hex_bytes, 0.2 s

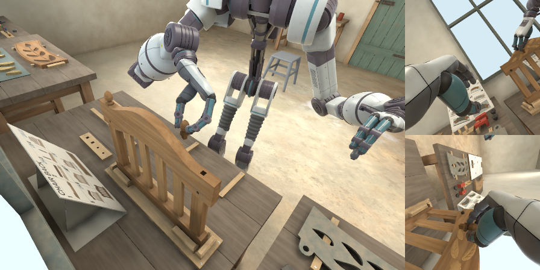R -19 366 470, -36 67 -65, 88 1 -48, 17, tips 21 38 152, 34 74 154, 9 77 154. L 476 401 445, -59 63 -51, 50 77 39, 51, tips 21 -22 153, 33 -94 154, 9 -94 155. Base. Camera 1465, 5 65 76, 100 -7 0

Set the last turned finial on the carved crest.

65499185871F7FD73FFB6800800800800800800800800800800800800800800800931800800800800800800800800800800800800
